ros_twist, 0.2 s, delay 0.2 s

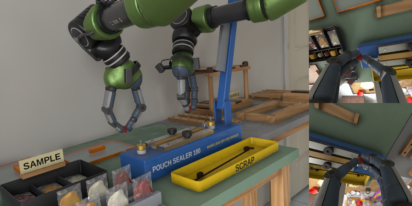R 507 -82 124, 1 -9 -100, 42 -90 9, 5, tips 0 -13 145, 12 10 147, -12 9 147. L 499 149 121, 3 8 -100, -29 -95 -8, 5, tips 0 12 145, 12 -10 147, -12 -11 146. Base. Camera -113 570 292, 75 -64 -17, -66 -75 -9

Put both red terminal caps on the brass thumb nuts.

right_twist: {linear: {x: -0.066, y: -0.058, z: -0.045}, angular: {x: 0.00, y: -0.01, z: 0.82}}
right_gripper: {position: 0.000}
right_thumb: {thumb_x: 0.000, thumb_y: 0.000, thumb_z: 0.000}
right_index: {index_x: 0.000, index_y: 0.000, index_z: 0.000}
right_middle: {middle_x: 0.000, middle_y: 0.000, middle_z: 0.000}
left_twist: {linear: {x: -0.052, y: -0.022, z: -0.041}, angular: {x: 0.01, y: -0.03, z: -0.72}}
left_gripper: {position: 0.000}
left_thumb: {thumb_x: 0.000, thumb_y: 0.000, thumb_z: 0.000}
left_index: {index_x: 0.000, index_y: 0.000, index_z: 0.000}
left_middle: {middle_x: 0.000, middle_y: 0.000, middle_z: 0.000}
cmd_vel: {linear: {x: 0.000, y: 0.000}, angular: {z: 0.00}}
